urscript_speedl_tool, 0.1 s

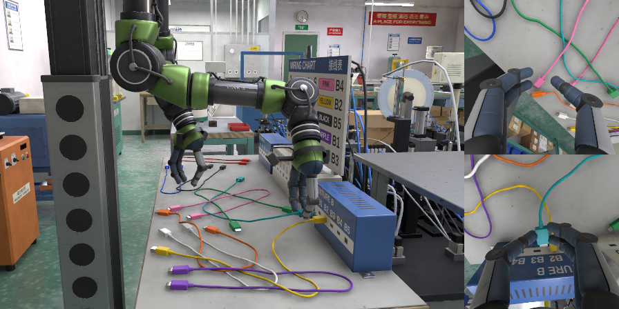R 154 296 797, -1 100 7, -18 -7 98, 14, tips 0 -15 144, 12 16 146, -12 17 146. L -122 304 1052, -5 100 0, 82 4 -57, 28, tips 0 23 145, 12 -22 146, -12 -22 146. Base. Camera 383, 0 22 98, 100 0 0

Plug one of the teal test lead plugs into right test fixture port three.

speedl(in_tool([0.000, 0.000, 0.000, 0.00, 0.00, 0.00]), a=5) # right
rq_move(255) # right
set_thumb([0.000, 0.000, 0.000]) # right
set_index([0.000, 0.000, 0.000]) # right
set_middle([0.000, 0.000, 0.000]) # right
speedl(in_tool([-0.059, 0.041, 0.075, 0.01, 0.15, 0.33]), a=5) # left
rq_move(198) # left
set_thumb([0.000, 0.000, 0.000]) # left
set_index([0.000, 0.000, 0.000]) # left
set_middle([0.000, 0.000, 0.000]) # left
set_base([0.000, 0.000, 0.00])
